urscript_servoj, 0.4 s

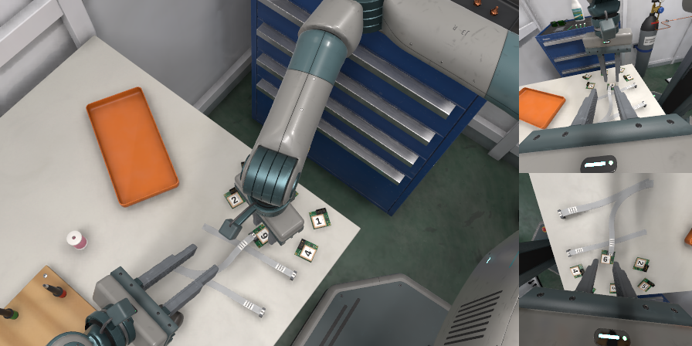R joints 83 14 -98 117 -100 85 32, 445 20 44, 0 0 -100, 95 -31 0, 35. L joints 67 63 -82 112 -47 51 -74, 490 155 130, -13 -86 -50, -99 15 0, 40. Torso joints 740. Camera 309 252 962, 21 -32 -92, -82 -57 1
servoj([1.4525, 0.2522, -1.7045, 2.0448, -1.7484, 1.4774, 0.5523]) # right
rq_move(185) # right
servoj([1.1761, 1.0994, -1.4317, 1.9567, -0.8204, 0.8923, -1.2929]) # left
rq_move(175) # left
set_torso([0.740])

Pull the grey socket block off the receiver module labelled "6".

servoj([1.4150, 0.2502, -1.7328, 2.0285, -1.7950, 1.4588, 0.5469]) # right
rq_move(189) # right
